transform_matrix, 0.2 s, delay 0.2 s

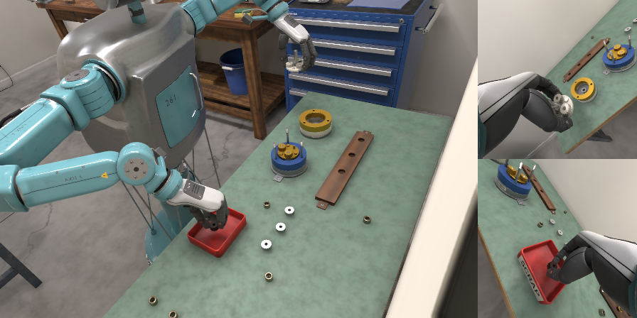R 422 -343 41, 0 0 -100, 97 25 0, 6, tips 15 32 124, 16 62 125, 7 45 63. L 468 166 168, 1 0 -100, -97 25 -1, 48, tips 16 -14 124, 24 -77 125, 7 -78 125. Base. Camera 722 -700 606, -38 66 -65, 91 39 -14
right matrix: -0.245 0.969 0.000 0.422 0.969 0.245 0.001 -0.343 0.001 0.000 -1.000 0.041; gripper: 0.006; thumb: 0.015 0.032 0.124; index: 0.016 0.062 0.125; middle: 0.007 0.045 0.063
left matrix: -0.250 -0.968 0.006 0.468 -0.968 0.250 -0.005 0.166 0.003 -0.007 -1.000 0.168; gripper: 0.048; thumb: 0.016 -0.014 0.124; index: 0.024 -0.077 0.125; middle: 0.007 -0.078 0.125
base: 0.000 0.000 0.000

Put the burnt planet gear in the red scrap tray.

right matrix: -0.246 0.969 0.002 0.422 0.969 0.246 0.001 -0.343 0.001 0.002 -1.000 0.019; gripper: 0.000; thumb: 0.016 0.043 0.121; index: 0.017 0.051 0.122
left gripper: 0.033; thumb: 0.016 -0.032 0.121; index: 0.023 -0.068 0.124; middle: 0.006 -0.068 0.123
